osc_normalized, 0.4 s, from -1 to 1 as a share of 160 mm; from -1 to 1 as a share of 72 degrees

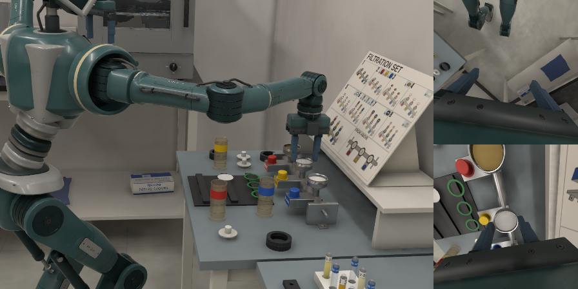R 470 -557 876, 0 0 -100, 79 -61 0, 50. L 308 185 1120, 0 0 -100, 0 100 0, 110. Base. Camera -724 -1324 1391, 69 64 -33, 69 -72 5

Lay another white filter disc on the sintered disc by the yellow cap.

[-0.009, 0.021, 0.044, 0.000, 0.000, 0.000, 0.07, 0.000, 0.000, 0.000, 0.000, 0.000, 0.000, -1.00, 0.000, 0.000, 0.000]
